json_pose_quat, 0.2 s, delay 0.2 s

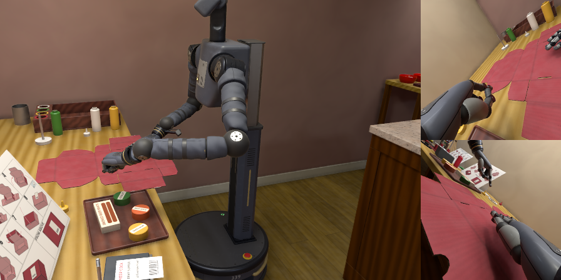R 391 -19 760, 34 27 -90, 71 55 44, 29, tips 55 104 74, 26 142 99, 4 153 102, -17 142 102, -40 123 85. L 539 292 855, 21 -24 -95, -68 66 -32, 0, tips 32 -78 94, 28 -106 124, 5 -40 64, -10 -38 59, -22 -38 54. Base. Camera 554 1522 1480, -28 -88 -37, -96 29 2
{"right": {"position": [0.391, -0.019, 0.760], "rotation": [0.097, 0.431, 0.874, 0.202], "gripper": 0.029, "thumb": [0.055, 0.104, 0.074], "index": [0.026, 0.142, 0.099], "middle": [0.004, 0.153, 0.102], "ring": [-0.017, 0.142, 0.102], "little": [-0.040, 0.123, 0.085]}, "left": {"position": [0.539, 0.292, 0.855], "rotation": [0.048, -0.385, 0.908, -0.155], "gripper": 0.000, "thumb": [0.032, -0.078, 0.094], "index": [0.028, -0.106, 0.124], "middle": [0.005, -0.040, 0.064], "ring": [-0.010, -0.038, 0.059], "little": [-0.022, -0.038, 0.054]}, "base": [0.000, 0.000, 0.000]}

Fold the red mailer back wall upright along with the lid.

{"right": {"position": [0.385, 0.002, 0.719], "rotation": [0.102, 0.420, 0.877, 0.210], "index": [0.027, 0.144, 0.097], "ring": [-0.017, 0.145, 0.098], "little": [-0.040, 0.123, 0.086]}, "left": {"position": [0.563, 0.293, 0.832], "rotation": [0.076, -0.283, 0.917, -0.270], "index": [0.029, -0.110, 0.122]}}
